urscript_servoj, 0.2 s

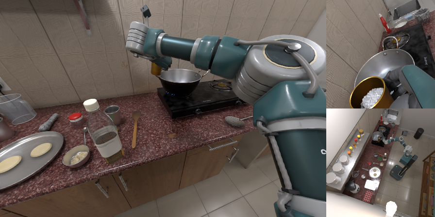R joints 122 7 -100 70 -121 86 -17, 717 49 1182, 84 32 -44, 27 -95 -17, 50, tips 14 11 124, 21 75 125, 4 77 126, -13 75 122, -28 71 109. Torso joints 556. Base. Head 2 35. Camera 142 3 1295, 82 3 -58, 4 -100 0
servoj([2.1230, 0.1178, -1.7383, 1.2237, -2.1133, 1.5096, -0.2890])
rq_move(122)
set_thumb([0.014, 0.011, 0.124])
set_index([0.021, 0.075, 0.125])
set_middle([0.004, 0.077, 0.126])
set_ring([-0.013, 0.075, 0.122])
set_little([-0.028, 0.071, 0.109])
set_torso([0.556])
set_base([0.000, 0.000, 0.0000])
set_head([0.0401, 0.6110])

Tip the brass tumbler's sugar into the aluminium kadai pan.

servoj([2.0898, 0.1006, -1.6732, 1.0246, -2.0531, 1.4392, -0.3290])
rq_move(161)
set_thumb([0.018, 0.049, 0.115])
set_index([0.021, 0.055, 0.120])
set_middle([0.005, 0.064, 0.122])
set_ring([-0.012, 0.070, 0.121])
set_little([-0.028, 0.070, 0.109])
set_base([0.000, 0.000, -0.0001])
set_head([0.0390, 0.6110])
